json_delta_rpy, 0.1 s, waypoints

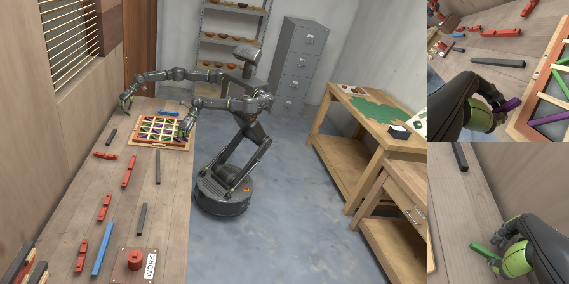R 677 -459 44, -1 0 -100, 100 4 -1, 20, tips 15 29 124, 23 65 126, 6 64 126, -10 41 65, -22 39 59. L 599 84 92, -1 0 -100, -95 -30 1, 6, tips 15 -35 125, 24 -56 126, 6 -57 125, -10 -42 57, -22 -41 53. Base. Camera 1470 1150 984, -61 -57 -54, -74 66 14

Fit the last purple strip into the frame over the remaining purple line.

{"right": {"position": {"x": 2.1, "y": 1.7, "z": -14.1}, "rotation": {"roll": 0.2, "pitch": -0.2, "yaw": -0.5}, "thumb": {"thumb_x": 0.1, "thumb_y": -0.5, "thumb_z": 0.7}, "index": {"index_x": 0.0, "index_y": 0.1, "index_z": 0.0}, "middle": {"middle_x": 0.0, "middle_y": 0.1, "middle_z": 0.0}, "ring": {"ring_x": -0.1, "ring_y": -0.1, "ring_z": -0.2}, "little": {"little_x": 0.3, "little_y": 0.0, "little_z": -0.3}}, "left": {"position": {"x": -0.1, "y": -0.8, "z": 0.8}, "rotation": {"roll": -0.2, "pitch": -0.6, "yaw": 0.3}, "grip": 0.00, "thumb": {"thumb_x": 0.1, "thumb_y": -9.9, "thumb_z": -3.0}, "index": {"index_x": -0.9, "index_y": 4.4, "index_z": -1.7}, "middle": {"middle_x": -0.7, "middle_y": 4.2, "middle_z": -1.9}, "ring": {"ring_x": -0.1, "ring_y": 0.2, "ring_z": 0.1}, "little": {"little_x": 0.3, "little_y": 0.0, "little_z": 0.0}}, "base": {"forward": 0.1, "left": 0.1, "turn_left": 0.0}}
